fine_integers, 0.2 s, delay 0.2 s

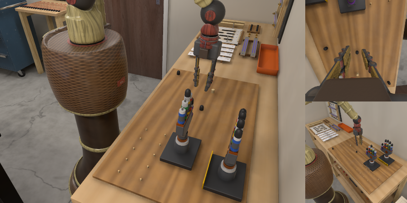R 587 24 195, -1 -1 -100, -100 3 1, 34. Base. Camera 783 -794 693, -37 72 -58, 89 46 0
58729,2439,19472,21827,-22423,65,3425,0,0,0

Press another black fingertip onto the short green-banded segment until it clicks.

58520,8057,11456,21448,-22875,49,3424,-8,6,0
